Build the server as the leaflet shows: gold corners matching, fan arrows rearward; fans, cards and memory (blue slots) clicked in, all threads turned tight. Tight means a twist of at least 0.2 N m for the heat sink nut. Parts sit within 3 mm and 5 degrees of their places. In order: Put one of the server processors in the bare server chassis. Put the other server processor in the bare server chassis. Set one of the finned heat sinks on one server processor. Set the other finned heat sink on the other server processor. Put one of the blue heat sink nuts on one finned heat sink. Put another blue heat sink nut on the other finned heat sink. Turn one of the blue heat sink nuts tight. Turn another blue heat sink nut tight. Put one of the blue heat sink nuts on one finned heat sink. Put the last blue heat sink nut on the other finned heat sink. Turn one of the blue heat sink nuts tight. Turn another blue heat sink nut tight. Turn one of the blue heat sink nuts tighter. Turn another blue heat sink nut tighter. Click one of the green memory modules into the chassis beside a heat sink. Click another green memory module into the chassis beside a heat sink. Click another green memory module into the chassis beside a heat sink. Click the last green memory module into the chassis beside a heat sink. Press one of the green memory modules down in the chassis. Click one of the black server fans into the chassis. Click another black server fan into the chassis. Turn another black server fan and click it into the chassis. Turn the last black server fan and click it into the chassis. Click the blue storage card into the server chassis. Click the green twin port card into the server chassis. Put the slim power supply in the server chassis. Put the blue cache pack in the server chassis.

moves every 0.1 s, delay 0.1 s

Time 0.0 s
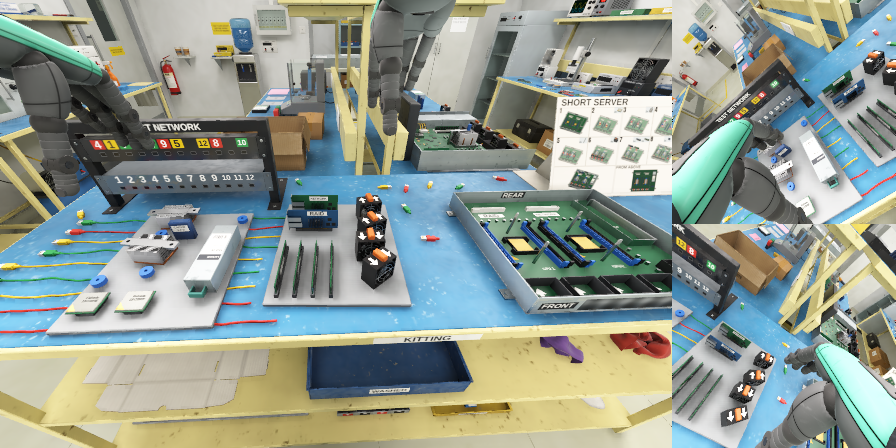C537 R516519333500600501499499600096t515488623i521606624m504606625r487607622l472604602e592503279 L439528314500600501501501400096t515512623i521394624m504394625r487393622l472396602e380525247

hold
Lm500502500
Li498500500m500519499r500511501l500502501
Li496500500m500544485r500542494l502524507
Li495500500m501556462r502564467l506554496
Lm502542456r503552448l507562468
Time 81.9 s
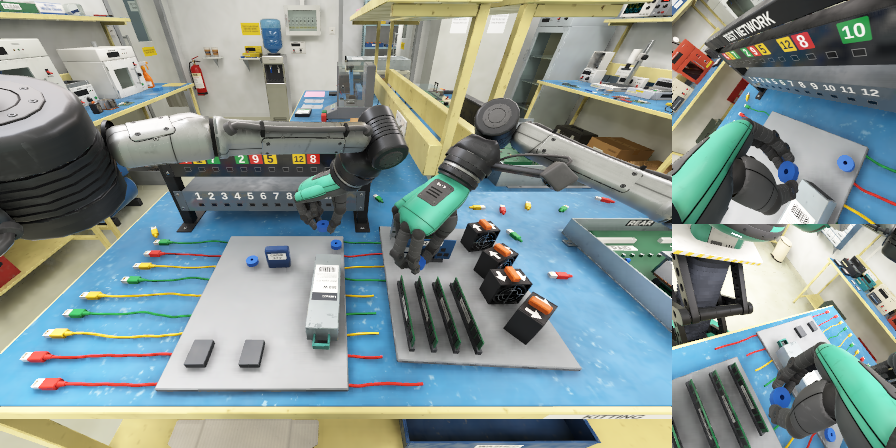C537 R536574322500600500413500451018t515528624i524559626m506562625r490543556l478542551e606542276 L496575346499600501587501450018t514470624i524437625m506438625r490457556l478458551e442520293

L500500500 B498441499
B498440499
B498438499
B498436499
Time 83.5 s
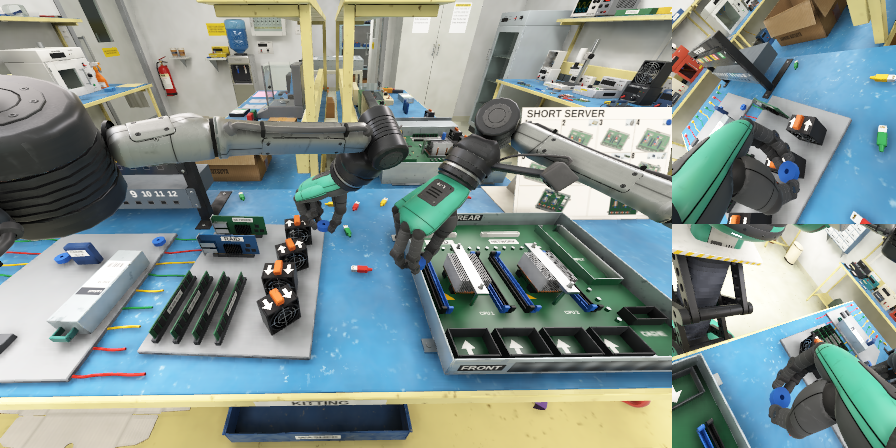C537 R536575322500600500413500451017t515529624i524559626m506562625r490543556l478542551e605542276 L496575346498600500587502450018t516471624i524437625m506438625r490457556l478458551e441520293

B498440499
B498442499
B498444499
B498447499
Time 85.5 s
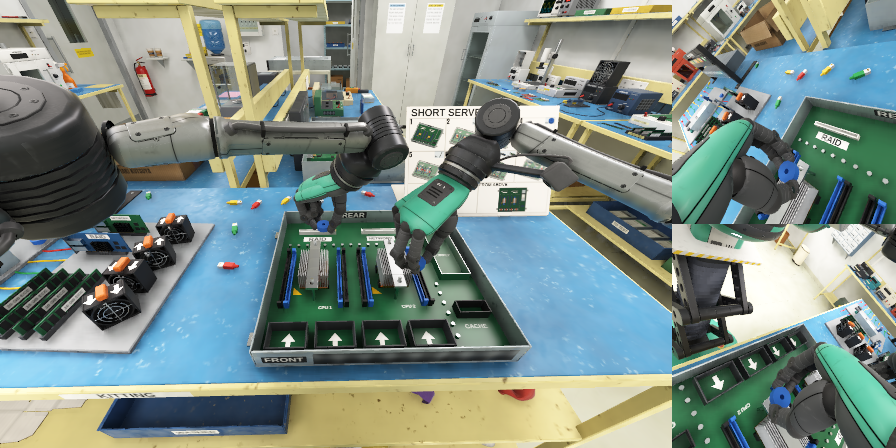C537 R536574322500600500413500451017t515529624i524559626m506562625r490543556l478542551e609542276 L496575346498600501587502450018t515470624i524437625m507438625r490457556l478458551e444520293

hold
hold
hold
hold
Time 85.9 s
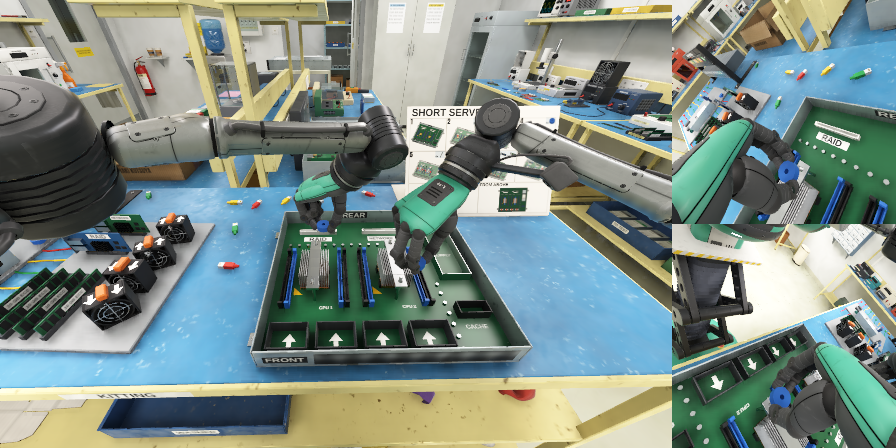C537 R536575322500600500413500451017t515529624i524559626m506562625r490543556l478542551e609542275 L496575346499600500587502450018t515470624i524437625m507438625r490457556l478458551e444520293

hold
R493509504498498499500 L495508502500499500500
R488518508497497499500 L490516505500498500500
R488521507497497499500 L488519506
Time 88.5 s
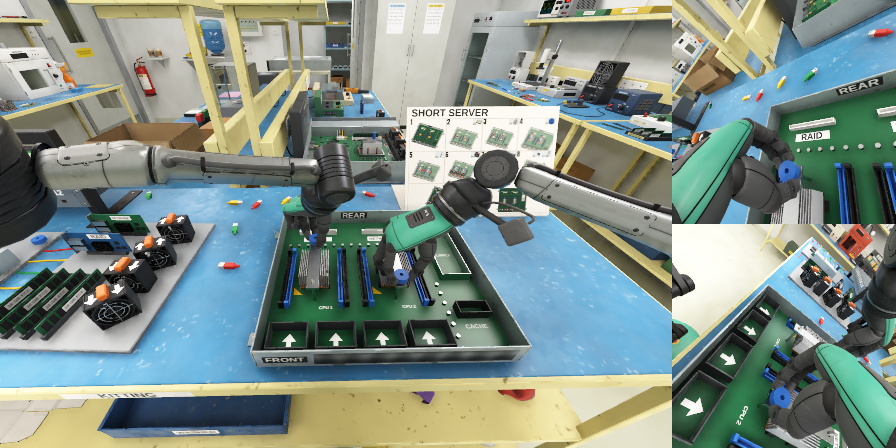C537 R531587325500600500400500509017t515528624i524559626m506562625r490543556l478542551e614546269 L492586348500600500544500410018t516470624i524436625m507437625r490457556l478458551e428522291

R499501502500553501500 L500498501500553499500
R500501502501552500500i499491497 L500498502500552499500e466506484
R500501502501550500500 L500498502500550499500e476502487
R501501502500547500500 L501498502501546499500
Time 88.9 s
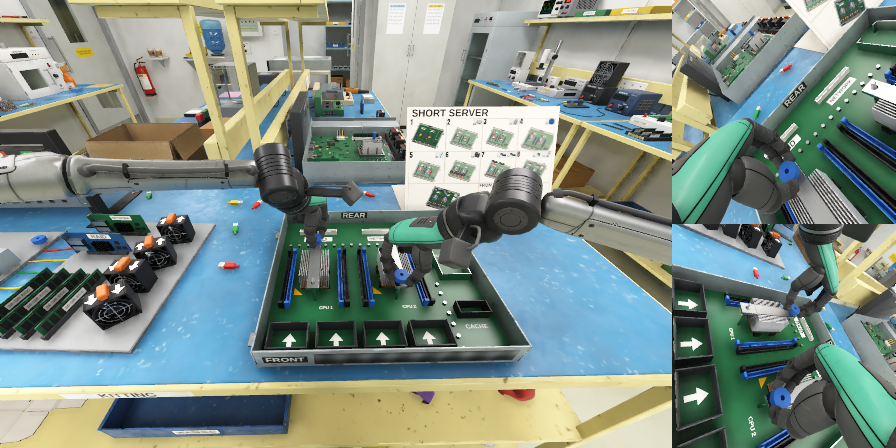C537 R531586325500600501433499574017t514528624i524558625m506562625r490543556l478542551e620543262 L492586349500600500470500405018t515470624i524436625m507437625r490457556l478458551e412523284

R501501501500545501500 L502498502501544499500
R501501501500544500500 L501498502500543499500
R501501501500544500500 L501498501500543500500e503515504
R502501500500544500500t504521493 L501498500500543500500
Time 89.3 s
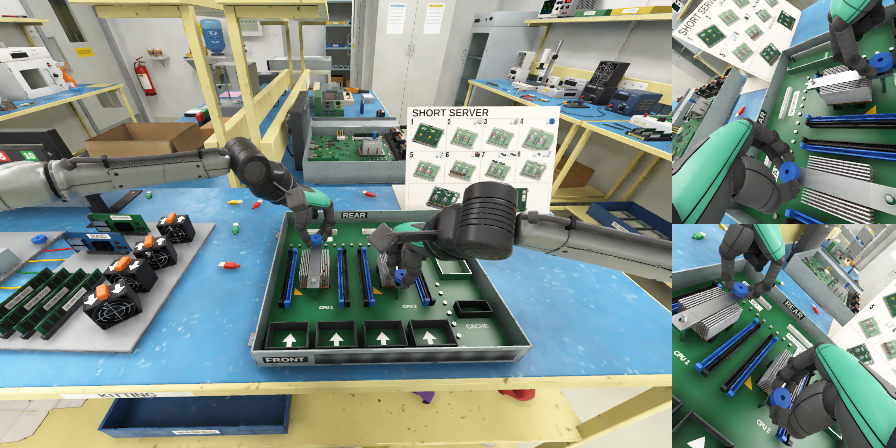C537 R531586326498600501489499599017t513528624i524558625m506562625r490543556l478542551e616544267 L492585349500600500420500440018t516471624i524437625m507438625r490457556l478458551e407528282

R502501500500548499500 L501499499500547500500
R501502499499554499500e458498537 L501499499500553500500
R501502499499558499500e456480536 L501500498500558500500
R501502499499560499500e457463531 L500500498500560500500
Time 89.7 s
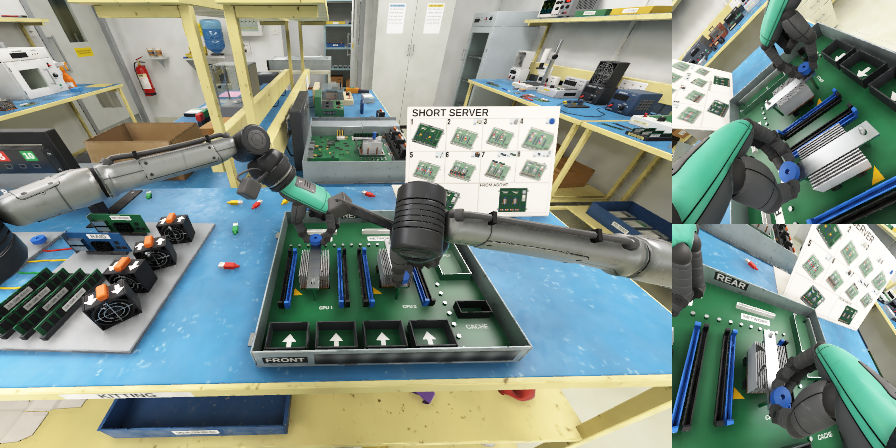C537 R531587325498600501556500583017t514529624i525559626m506563625r490543556l478542551e603545280 L492585348500600501400500506018t516471624i524437625m507438625r490457556l478458551e414536287

R501502500499555499500i497490496m500490496e460457523 L500500498499555501500
R501502500499547499500e467464515 L500500499499547501500
R501502499499541499500e473475510 L499501500500541502500
R501502499499532500500e481485506 L499500500500532502500
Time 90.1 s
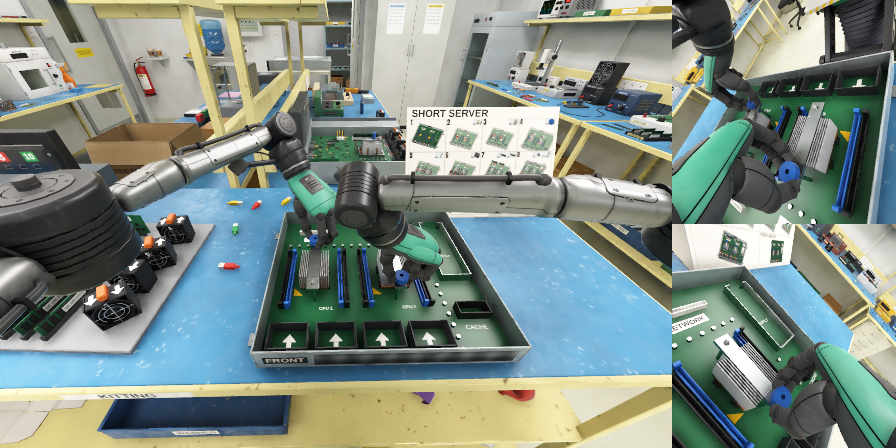C537 R531587326499600502597501524017t514529624i524559625m506563625r490543556l478542551e588530290 L492586348501600501430501571018t516471624i524437625m507438625r490457556l478458551e438538294

R500502499499517500500 L499500500500517502500
hold
R500502499 L499500500500501501500
hold
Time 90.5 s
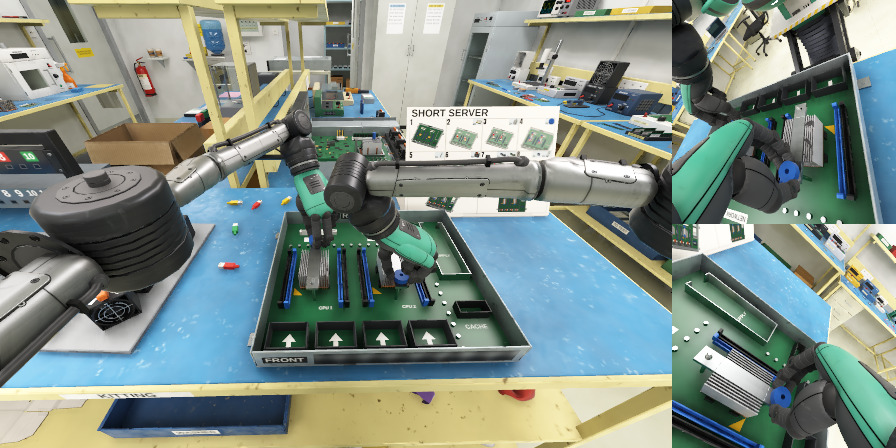C537 R531587326499600502600501502017t515529624i524559625m506563625r490543556l478542551e582526291 L492586348501600501447500585018t516470624i524437625m507438625r490457556l478458551e452537295

L499500500
R500502499500495500500t501511497i499494498m500495498e500494499 L499500500500495501500t500490497i499506498m500504498
R499501499500484500500t500501500i500499500m500499500e502482496 L500500498500484500500t500499500i500501500m500501500
R499500499500470500500t500499500i500501500m500501500e511476491 L501499497500469500500t500501500i500499500m500499500
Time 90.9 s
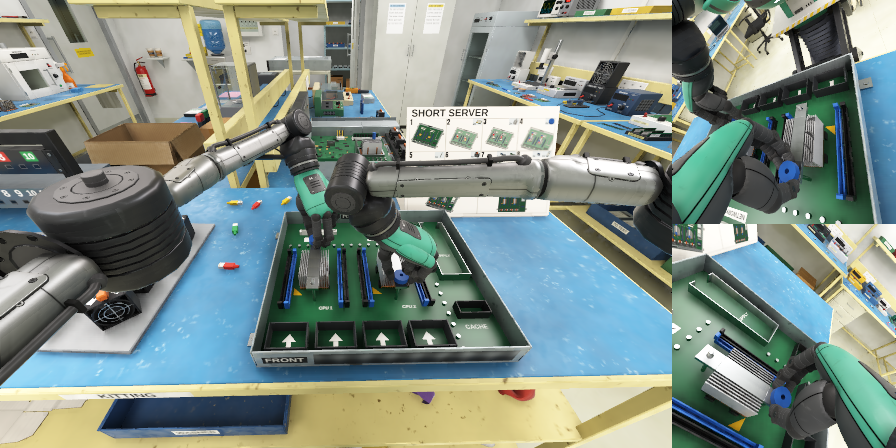C537 R531587326499600502600501507018t515529624i524560625m506563625r490543556l478542551e582525291 L492586348500600501443499582019t515471624i524436625m507438625r490457556l478458551e452537295

R499500499500454500500t499499500i500502500m500502500 L501499498500453499500t501501500i500498500m500498500
R500500498500444500500t499498500i500502500m500502500e533487481 L501499499500443499500t502501500i500497500m500497500e427499484
R500499498501440500500t499498500i500502500m500503500 L501498499500440499500t502501500i500496500m500497500
R500498498501441500500t500496500i499508499m500505500r500499502l500499501 L501497499500442498500t500503500i500496500m500494500r500502502l500501501e446487478
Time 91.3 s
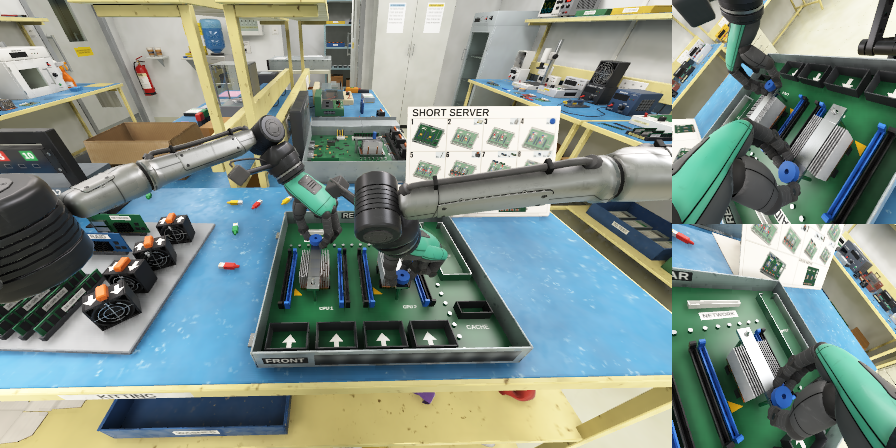C537 R532587325499600501574500567023t515526624i524563626m506565625r490543556l478542551e591518285 L492586348499600500404499529024t516474625i524434625m507435625r490457556l478458551e426538291

R500498499501446500500t500497500m500505500r500498506l501498505 L501498500501446498500m500496500r501503504l501502505
R500499500501450500500t500499500i500505500m500503500r500499504l500499504e539505468 L501498501501450498500r500502506l500501503e473472483
R500498502501454501500r500497504l500499503 L501498501500454498500l501502505
R500498502501457501500m500499500r500498504l501498503 L499499500500457499500l500500503
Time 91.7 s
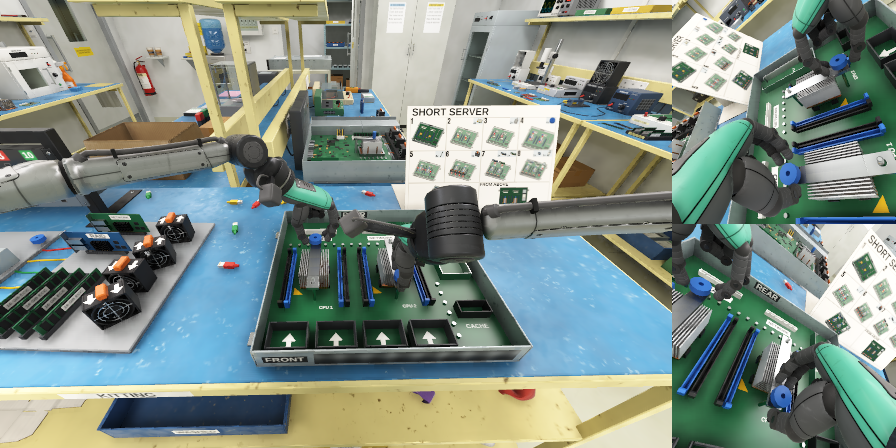C537 R531586325499600501507499600032t515524624i524570625m506570625r490542560l478540555e608519274 L492585348500600501410500455030t515476625i524431625m507431626r490460561l478460554e409530283

R500499502501458501500l501498503e521509475 L499500500500458499500r500500502
R500499501500458500500 L500499500500458499500r500500502l500500502e506484500
R499499501500458501500r500500502l500500502 L500499499500458500500
R499499501500459501500 L500501499500458500500t500499500r500500502
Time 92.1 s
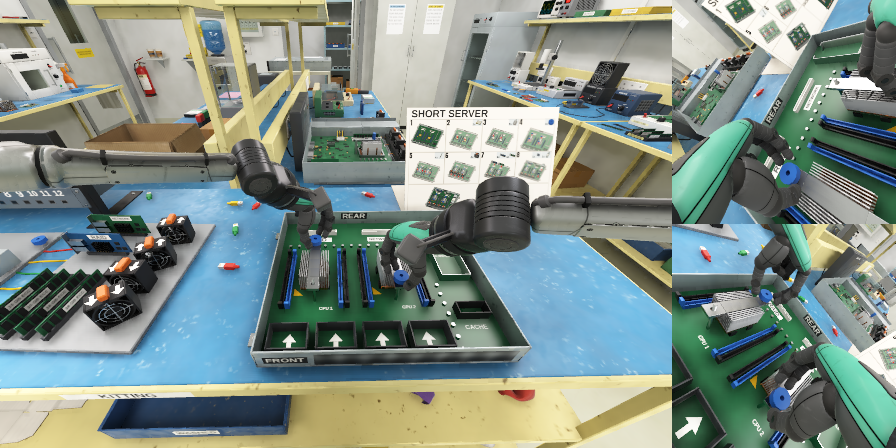C537 R531587326500600501449499586031t515524624i524570626m506569625r490539564l479538558e617522264 L492585349501600500451500413031t515476625i524431625m507431626r490460564l478460558e409520282

R500499501501459501500r500501501 L500500500500458500500r500500502l501500501
R500498500501458501500r500501501l500501501 L500500499499458500500
R500499499500457501500e496524511 L500500499499456500500e534493513
R500500499500452500500e490529519 L501501499500451501500l500501501
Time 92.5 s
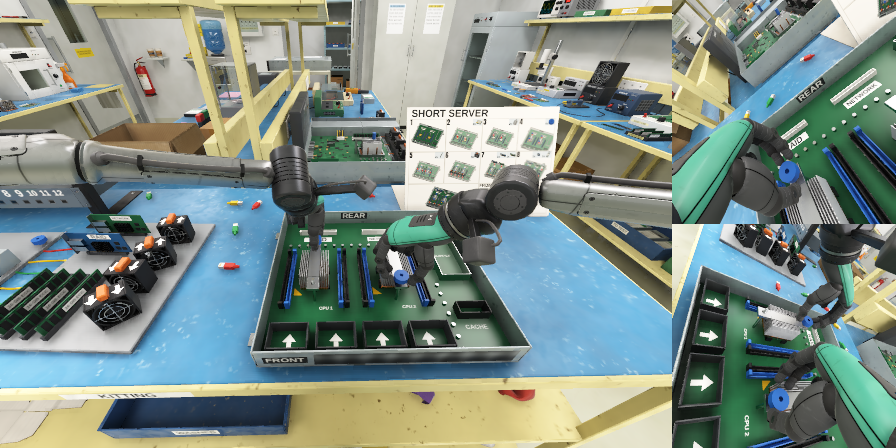C537 R531586326500600501410499543031t515523624i524570626m506569625r490540566l478539559e619525263 L492585348501600500509500400030t516476625i524431625m507431625r490460566l479460559e417518285

R501501499500447500500 L501501500500446501500
R502501500500442500500 L501501500499443500500e550507514
R502501501500444501500 L500501500499444500500
R501501501500463501500 L500500499499463501500
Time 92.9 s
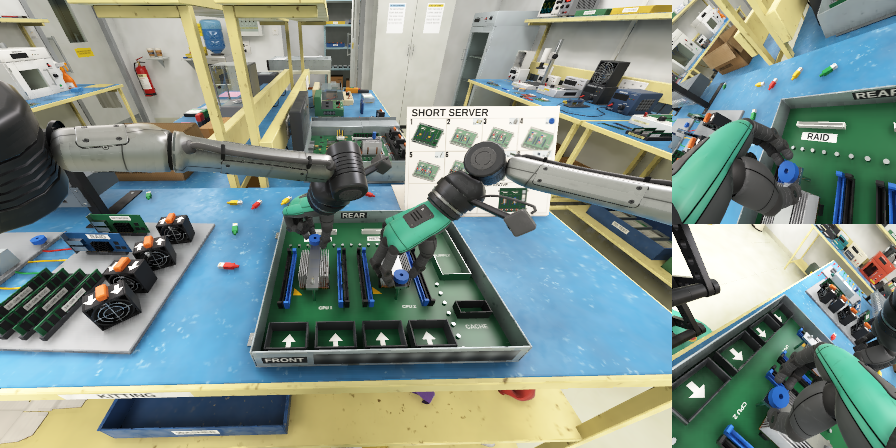C537 R531587325499600501405500469031t515524624i524570626m506569625r490540566l478539560e612534273 L492585348501600501575500434030t516476625i524431625m507431625r490460566l478461560e434517291

R500500500500485500500 L500500498499485501500
hold
hold
hold
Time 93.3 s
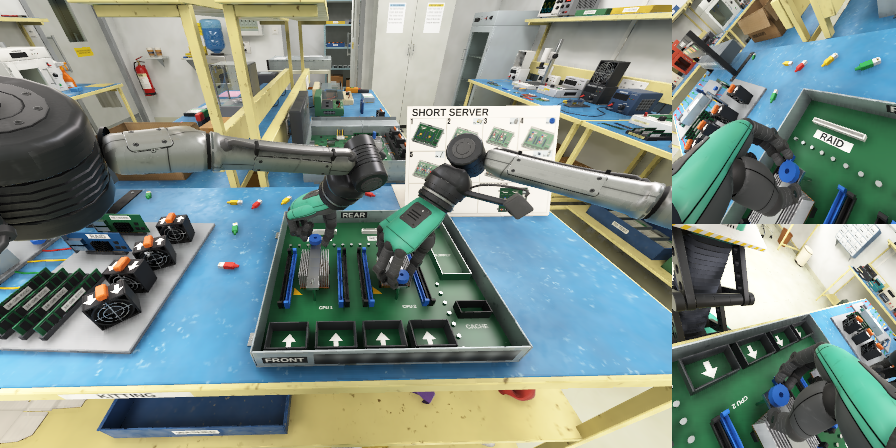C537 R531587325499600501414500448031t515524624i524570626m506569625r490540566l478539560e606536278 L492585348500600501588500453030t516476625i524431625m507431625r490460566l478461560e443520293

R500500500
Rt500505500i500494500m500495500 Lt499494500i500505500m500506500
R501499499 L500500501
R501499498500507500500i500494500 L500500501500507500500t500494500i500505500m500506500
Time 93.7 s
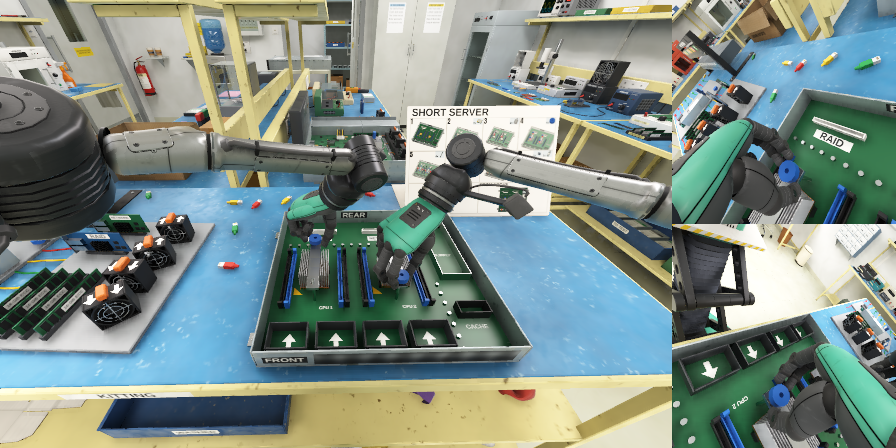C537 R531587325499600501414500449026t515526624i524567626m506567625r490540566l478539560e606536278 L492586348500600501588500452025t515473625i524433625m507433626r490460566l478461560e443520293

R499499499499520500500t500504500i500495500m500495500e513495488 L500500500500520500500t500499500i500505500m500502500
R499499499499536500500t501504499i499497499m500499499 L499500499500535500500t501492498i499503499m499504498r500500499l501499499e468490493
R498499499500549500500t502511497i499495498m500496498r500500497l501500498 L499500498500549500500t501484495i499505498m499507497r500500497l501500497
R498498499500554500500t503518494i498492497m500494497 L500499498500554500500t501478493i499508497m499509496e454493487
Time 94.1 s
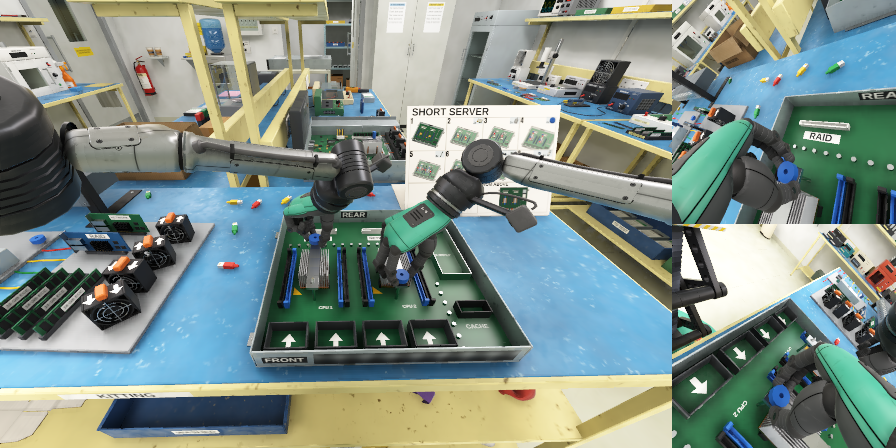C537 R532587325500600501402500482021t514527624i524563626m506564625r490540566l478539560e611534273 L492586348500600500566500425020t516472625i524436625m506436625r490460565l479461559e436518291

R498498500500552501500t503520494i499491497m500493497r500500497l501500497 L499498500500551500500r500500497l501500497
R498498501500548501500t504520494i499491497m500492497r500500497l501500497 L499498501500548499500i499510497m500510496r500500497l501499497
R498498501500546500500t504520494r500500497 L500498502500546499500e465505486
R499498501500545500500r500500497l500500498 L500497502500545499500i498510497r500500497l500500498
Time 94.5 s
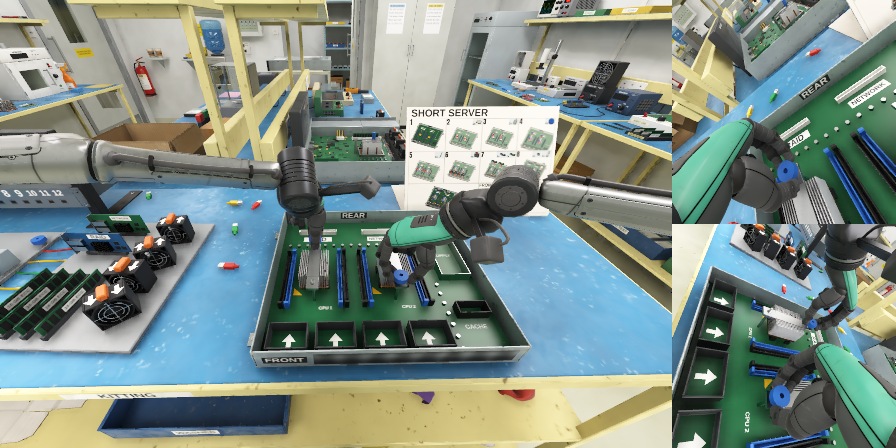C537 R532587326499600500414499551019t513528624i524561625m506563624r490540562l479539556e619531263 L492586348500600500499500400018t516470624i524436625m506437625r490460561l479460555e419518286

R500498501500544500500r500500497l500500498 L501497503500544499500t500480493r500499497l500500498e479502489
R500498501501543500500l500500498 L501497503501542499500
R500499501501542500500r500501497l500501498 L501497502501541499500m500508497r500499498l500499498
R500499501501542500500 L502497501500541499500
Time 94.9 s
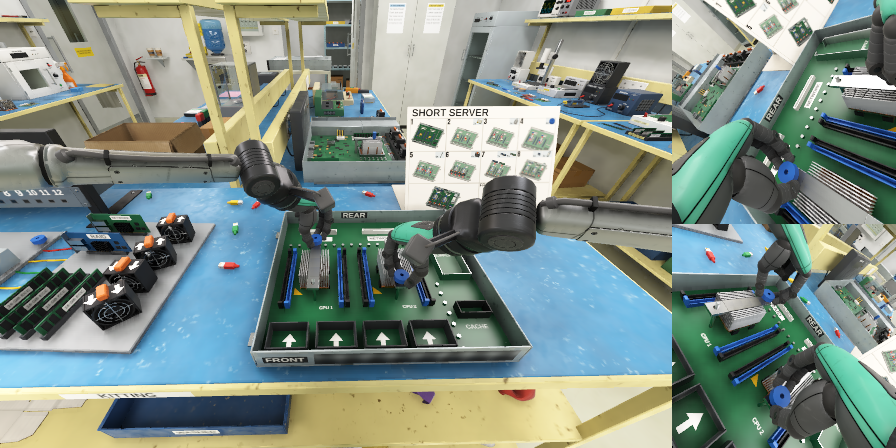C537 R532587325499600501460499591019t513528624i524561625m506563624r490540559l479539553e619528263 L492586348499600500441500419018t516471625i524437625m506438625r490459558l479460553e410519282

R500499500500543499500 L502497501500541499500e499530505
R500499500500543499500t505520494r499501499l500501499 L502498500500542499500i499508498m500507497r500499499l500499499
R501499500500546499500e466494533 L502498499500546500500
R501499500499552500500 L502499499500551500500
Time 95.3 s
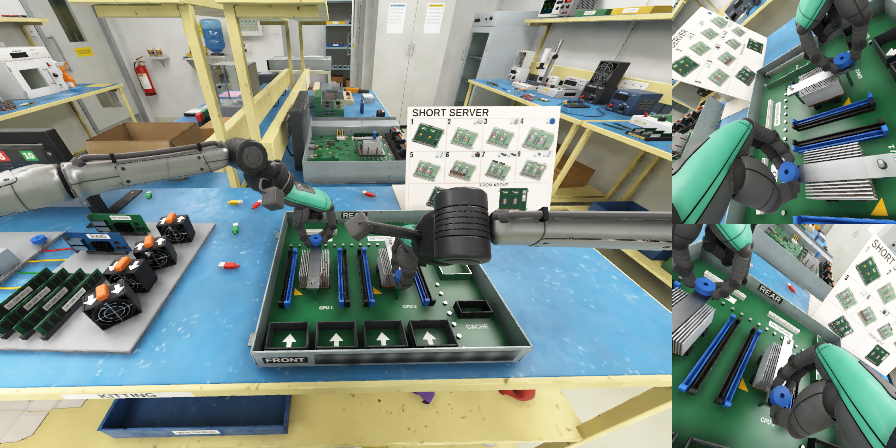C537 R532587325498600501519499598018t513529624i524561625m506563624r490541557l478541552e611527273 L492586348499600501406500466018t516471625i524437625m506438625r490459557l478459552e409530283

R501499500499557499500r500501499l500501499e454498535 L502499499499556500500t499478493r499499499l500499499
R500500500499559499500e449484530 L502499498498559500500
R500500500499556499500e450469521 L502499498499557500500
R500500500499549499500e456466513 L502499498499550500500
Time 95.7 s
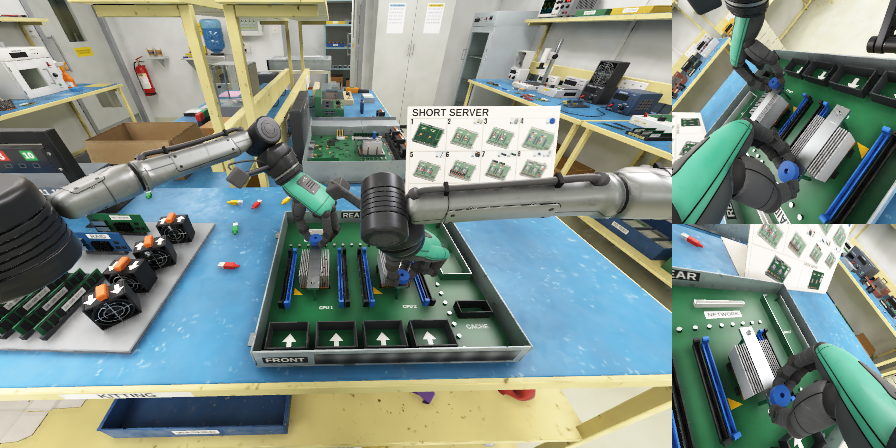C537 R532587325498600501583501555018t514529624i524562625m506563624r490542556l478542551e594524285 L492586348500600501410499543018t515470624i524437625m506438625r490458556l478458551e424537291

R501500500499543499500e463472507 L501500499499544501500
R501500501499534499500e471478503 L501500500499534501500
R501500501499518499500 L502499499499518501500
Lt500481493i498511496r500499500
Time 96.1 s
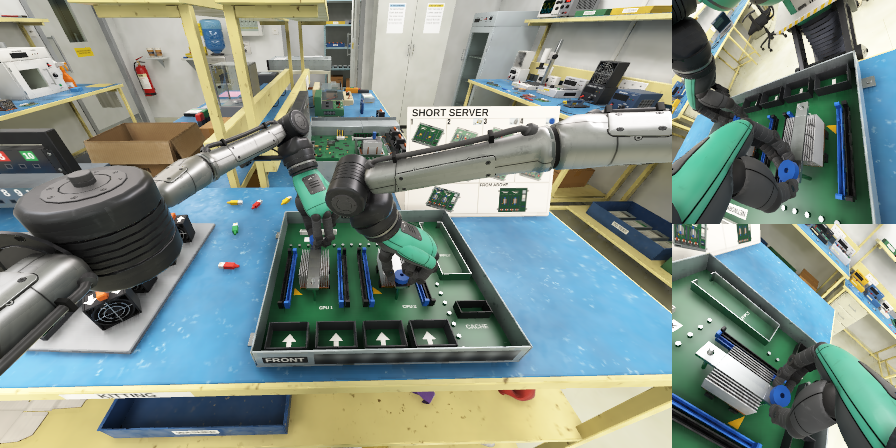C537 R532587325499600502600501503018t515529624i524561625m506563624r490542556l478542551e579512289 L492586349501600501446500584018t515469624i524436626m506437625r489458556l478458551e449537295

hold
R500500500500500500500 Lt500483495i498509497m500507497
Lt501486496i499506498m500506498
Rt503517495i498493498m499493498r500501500 Lt501484495i499507498
R501500500500495500500t502509498i499496499m500496499 L501499499500495500500t500491498i499504499m500503499
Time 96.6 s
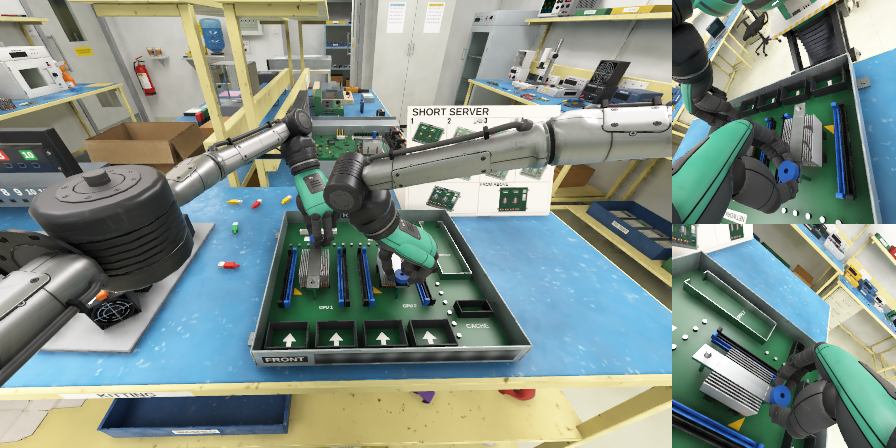C537 R532587325499600501600501502018t515529624i524561625m506563624r490542556l478542551e578511289 L492586348500600501447500585018t514470624i524437625m507437625r490457556l478458551e453537295

R500500500500484500500t500501500i500499500m500499500r500499500 L501499498500484500500t500499500i500501500m500501500
R500500499500469500500t500499500i500501500m500501500r500499500 L502499498500469500500t500501500i500499500m500499500
R500500499501454501500t500499500i500502500m500502500e524489487 L502499498500454500500t500501500i500498500m500498500e433501492
R500500498501444501500t500499500i500502500m500503500 L501499499500444499500t501500500i500497500m500497500
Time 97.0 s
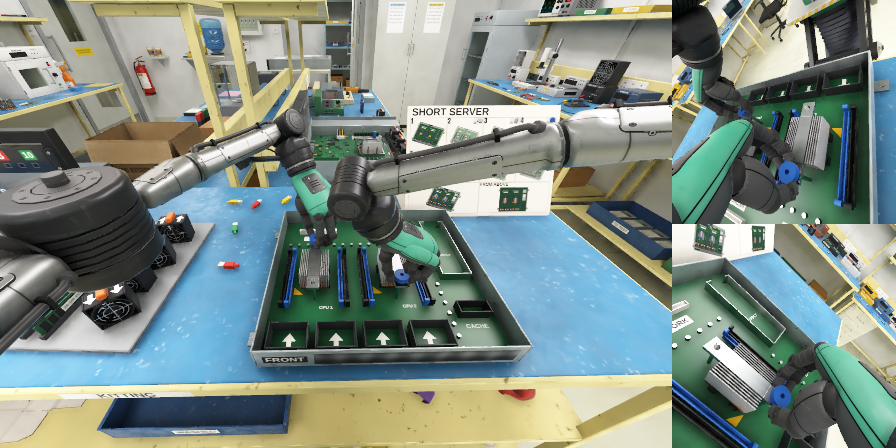C537 R532587325499600501597500524021t515527624i524562625m506564625r490542556l478542551e580510287 L492585348500600501430499571021t513473625i524437625m507437625r490457556l478458551e441538294

R500499498501440500500t500498500i500502500m500503500e540492476 L500498499500440498500t501501499i500497500m500497500e433495479
R499499498501442500500t499497500i500503500m500503500 L500498499500441498500t502503499i500496500m500495500r500501502l500501501
R499499499501446500500t500498500i500504500r500500501l500500501e543503471 L500498500500445498500r500502506l501503503e461480480
R500499500500450501500m500502500r500500503l500498504 L500499501500450498500t503501500r500501504l501502506
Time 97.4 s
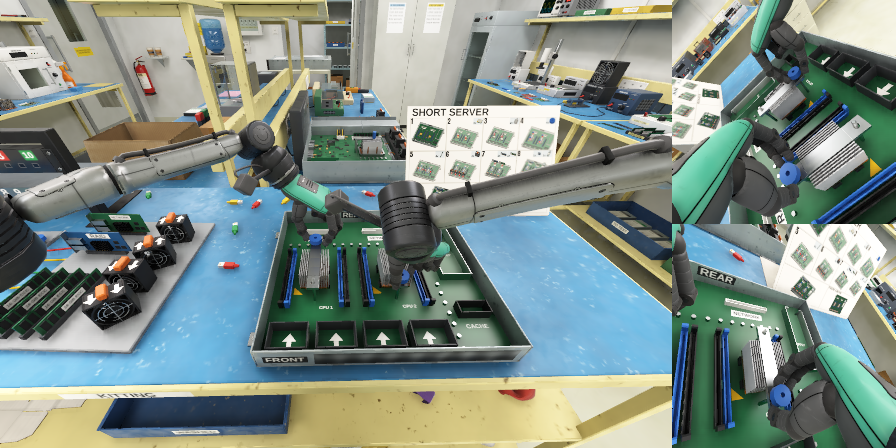C537 R532587325499600501549499587026t515525624i524565625m506567625r490542556l478542551e596507279 L493585348499600501400499498027t513476624i524433625m507433625r490457556l478458551e415536287

R500498502500454501500r500499504l500499503 L499499502500454499500t501500500r501503504l501501504e486469488
R500499502501457501500i500501500l501498505 L499500501500457499500r500502504l500500502
R499498502501459501500i499501500r500499506l501499504e523510478 L499498501500459499500l500500502
R499499502500461501500l501499504 L499500499500460499500r500500502e504488500
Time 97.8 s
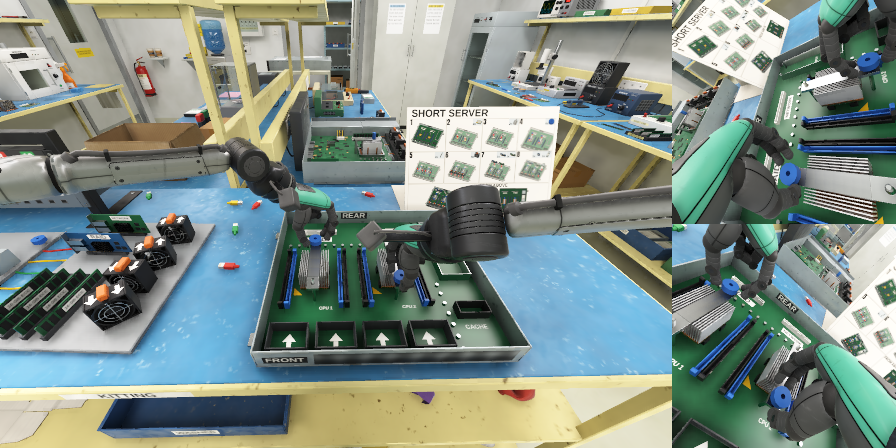C537 R531587326499600501484499599030t515524624i524568625m506569625r490541560l478540555e611512268 L492586349500600500423500436031t515477624i524431625m507430625r490460562l478460556e408524282

R499499501500462501500m500501500r500500504 L499500499500462500500r500499502
R499499501501463501500r500500502l500500502 L500500500500463500500l500500502
R499499501501463501500e509519497 L500499500500463500500
R500499500501463501500e509532502 L500500499500462500500
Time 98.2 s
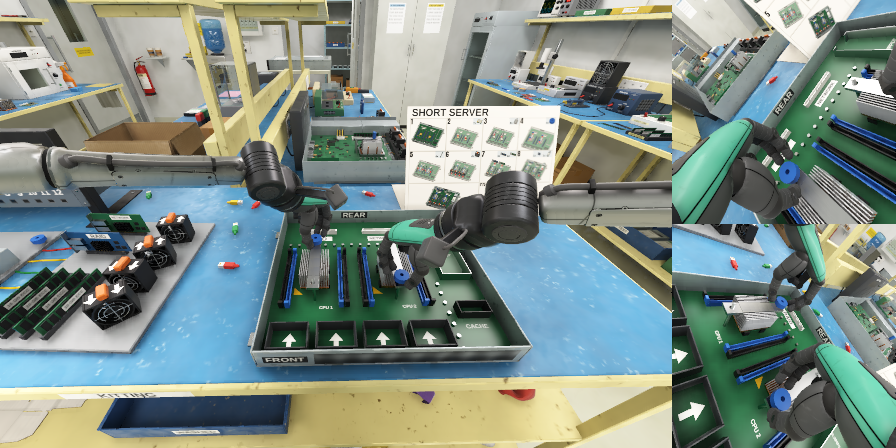C537 R531586326499600501434499575031t515524625i523569625m506570625r490541565l479539559e616515262 L492585349500600500467501405031t515476624i524431625m507430625r490460565l478460558e411520283

R501499499500462500500e506538505 L500501499500462500500l501500501
R502499499500458500500e498534512 L501500500499458500500
R502501499500452500500 L500501499499451500500
R501500500500446500500 L500499500500446500500
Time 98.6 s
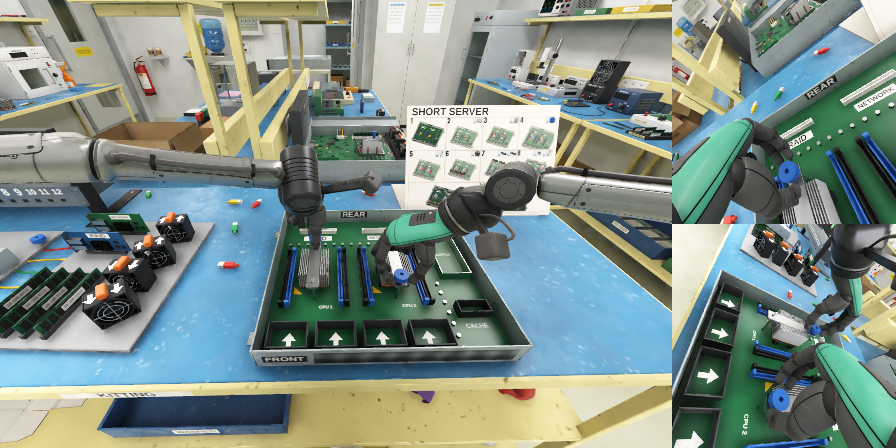C537 R531586325500600501405499530032t515523625i523569625m506570625r490540565l478539559e618528265 L492585348501600501522500403031t515476624i524431625m507430625r490460566l479460559e421518287

R502502500501442500500 L500502500499442501500e551508513
R502501500501449501500 L500502500499449501500
R501501500500470501500 L501500500499470501500
hold
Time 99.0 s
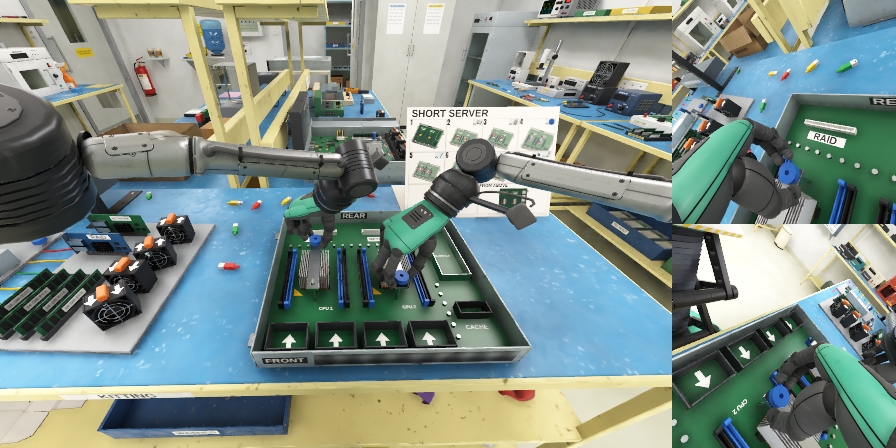C537 R532587325499600502410499457031t515524625i523569625m506570625r490540565l478539559e608533276 L492586349500600501583500445031t515476624i524431625m507430625r490460566l479460559e440521293

hold
R500499499500500499500
hold
hold
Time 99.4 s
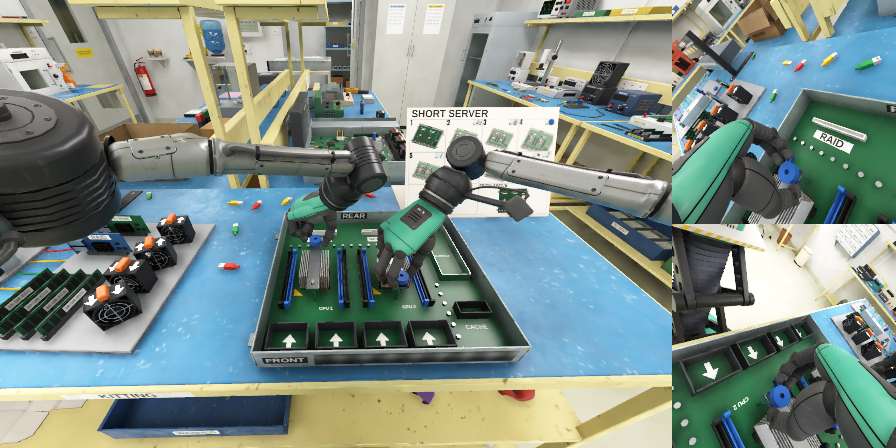C537 R532587325499600501414499449031t515524625i523569625m506570625r490540565l478539559e606534278 L492586349500600500588500453031t515476624i524431625m507430625r490460566l479460559e442522293

Rt500505500i500496500m500496500 Lt500497500i500504500m499505500
Rt500506500i500495500 L500500499t500491500
Rm500496500 Lt500494500i500504500m500505500
Rt500505500i500495500m500496500 Li500504500m500505500
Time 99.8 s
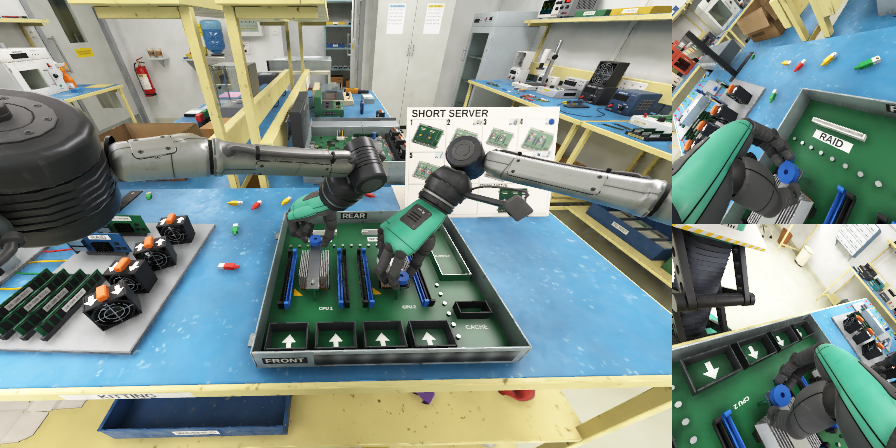C537 R532587325499600501414500449025t515527625i523566625m506567625r490540565l478539559e606534278 L492586348500600500588500452025t515474624i524434625m506434625r490460566l479460559e442522293

Rt500500499i500498500m500496501 Lt500503500i500504500m500501500
Rt500499500i500500499m500496501 Lt500495499i499502500m500503499
Rt501508498i500496499m500498499 Lt501486496i499504498m500506497r500500497l500500498
Rt501516496i499493498m500496497r500500497l501500497 Lt501483495i499504498m500507497
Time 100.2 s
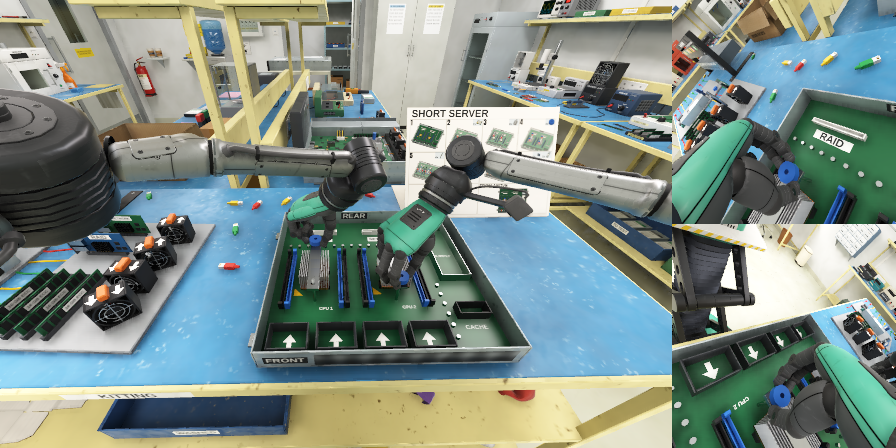C537 R532587325499600501414500449022t515527625i524565625m506563626r490540565l478539559e606534278 L492586348500600500588500452021t515472624i524436626m506436626r490460566l479460559e442522293

Rt501517496m500496497 Lt501486496m500506497r500500497l501500497
Ri499492498m500495497r500500497 Li499506499m500507498r500500497
R499499499500505500500t502514496r500500497l501500498 L500499500500505499500t501487497r500500497l501499498
R498498499500517500500m500494498l501500498 L500499499500517499500t501486496l500500498
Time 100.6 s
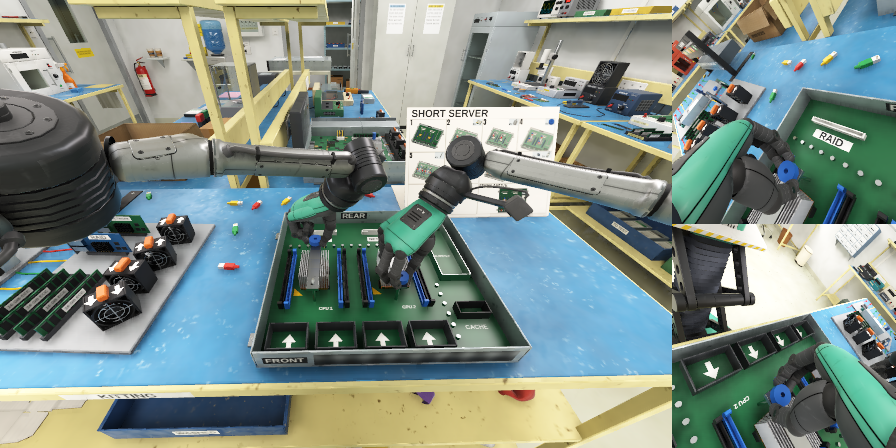C537 R532587325499600501414500449019t515530624i524564625m506564625r490540562l479539557e606534278 L492587348500600500588500452019t515470624i524436625m506436625r490460562l479460556e442522293

R498498499500532500500r500500497l500500498 L500499499500532500500i499506498m499508497r500500497l500500498e473489494
R498498499500547500500t503517495r500500497l500500498 L500499499500547500500t501485496l500500498
R498498499500554500500t503520494i498492498m499494498l500500498e526491469 L500499499500553500500r500499497l500499498
R498498500500551501500t503522493i498491497m499493497r500501497l500501498 L500498499500551499500i499506498l500499498
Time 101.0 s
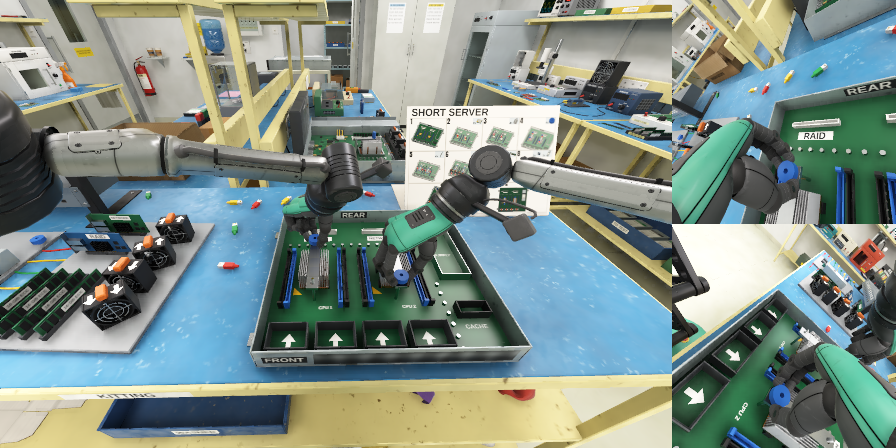C537 R532587325500600501400500498019t514529624i524563625m506563625r490540559l479539554e613533271 L492586348500600500553500415018t516470624i524437625m505436625r490460559l479460554e432518291

R498498500500547501500t504521493l500501498 L499498500500547499500t501483495i499508498m500509496l500499498e461502486
R498498501500545500500t504522493m500494497 L500498501501544499500r500499499
R498498501500544500500t504521493r499501499l500501499 L500498502501543500500t500482494m501510496e472504487
R499498502500543500500 L500498502500543500500r499499499e479502489
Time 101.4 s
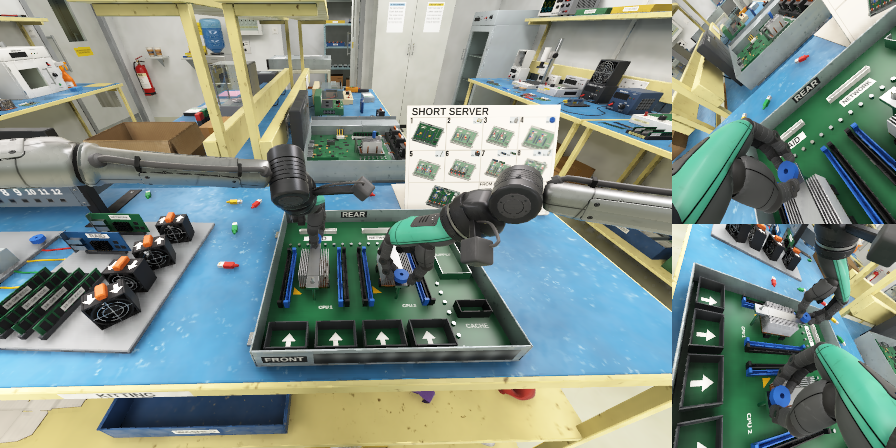C537 R532586325499600500420499561018t514529625i524562625m506562624r491541557l479540552e620529262 L492586348500600500489500401018t516470624i524438625m505436625r490459557l478459552e416519285

R500498502500543500500 L501497502500543499500r499499499
R500499501501543500500t505521493m500494498r500502499l500501499 L502498502500542499500
R500499501501543499500 L502498502501542499500
R500499501500543499500 L502498501501542499500
